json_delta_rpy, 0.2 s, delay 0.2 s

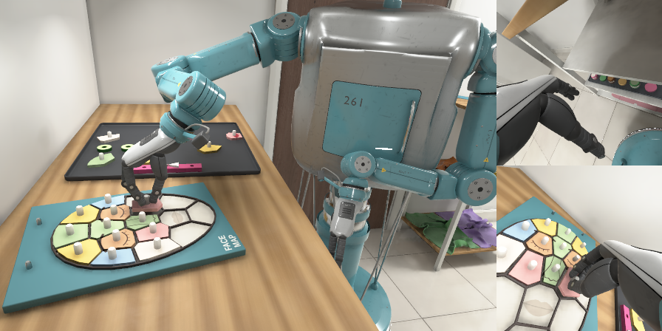R 510 -393 851, 0 0 -100, 42 -91 0, 4, tips 16 36 125, 24 55 126, 6 55 125. L 267 -21 654, -14 0 -99, -99 0 14, 96, tips 15 12 123, 21 -106 124, 4 -106 125. Base. Camera 975 -53 1181, -87 -26 -42, -31 95 6

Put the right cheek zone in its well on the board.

{"right": {"position": {"x": -0.3, "y": 0.6, "z": -2.8}, "rotation": {"roll": 0.0, "pitch": 0.0, "yaw": 0.2}, "grip": 0.01}}
